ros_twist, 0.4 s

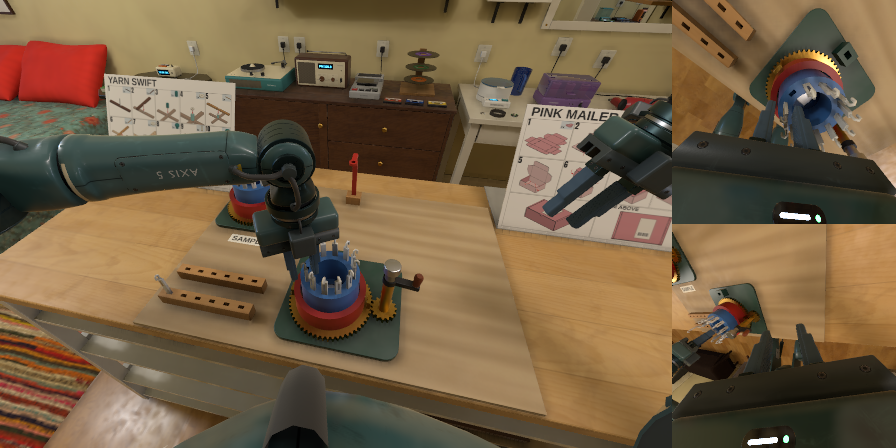R 385 -367 245, 5 38 -92, -24 -89 -38, 34. L 405 16 139, 0 -2 -100, 22 -97 2, 24. Base. Head -6 43. Camera 112 -8 508, 73 -7 -68, -10 -100 0

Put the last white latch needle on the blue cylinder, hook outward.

right_twist: {linear: {x: 0.000, y: 0.000, z: 0.000}, angular: {x: 0.00, y: 0.00, z: 0.00}}
right_gripper: {position: 0.034}
left_twist: {linear: {x: 0.004, y: 0.015, z: 0.196}, angular: {x: 0.00, y: 0.00, z: 0.10}}
left_gripper: {position: 0.024}
cmd_vel: {linear: {x: 0.000, y: 0.000}, angular: {z: 0.000}}
head: {pan: 0.00, tilt: 0.00}
